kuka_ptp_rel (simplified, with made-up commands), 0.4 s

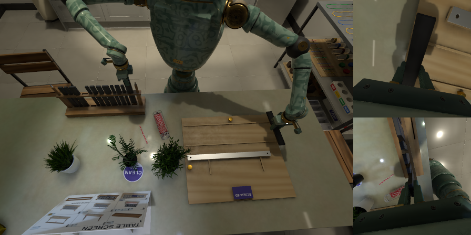R joints 113 44 -127 120 110 -74 -21, 391 -204 251, 1 1 -100, -92 -40 -1, 9. L joints 23 82 -60 66 115 -58 19, 271 660 73, -2 1 -100, 43 -90 -2, 33. Torso joints 401. Base. Camera 899 243 1013, -46 -14 -88, -34 94 2

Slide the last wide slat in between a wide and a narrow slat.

R: PTP_REL {A1 -2.85, A2 0.58, A3 1.53, A4 -0.13, A5 -2.34, A6 -0.66, A7 1.03}
R: GRIP(0.2)
L: PTP_REL {A1 0.10, A2 1.56, A3 -0.18, A4 1.76, A5 0.47, A6 0.13, A7 0.45}
L: GRIP(23.2)
SET_torso({t1 -7.4})
